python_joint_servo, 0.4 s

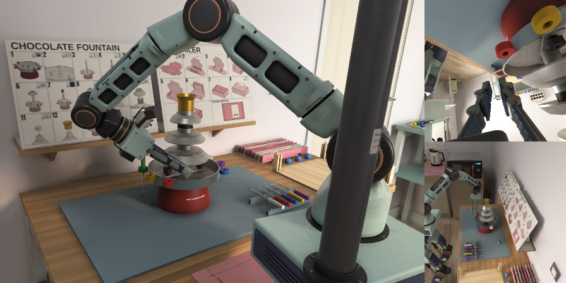R joints -43 49 5 83 -34 95 -26, 416 187 1015, -6 -81 -59, 100 -8 0, 17. Torso joints 403. Base. Camera -390 497 1358, 86 -42 -29, -42 -90 5
arm.servo_j([-0.743, 0.855, 0.082, 1.451, -0.592, 1.661, -0.461])
arm.gripper.move(0.017)
torso.move(0.403)
base.move(0.000, 0.000, 0.000)

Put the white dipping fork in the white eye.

arm.servo_j([-0.440, 0.546, 0.048, 1.825, -0.361, 1.325, -0.402])
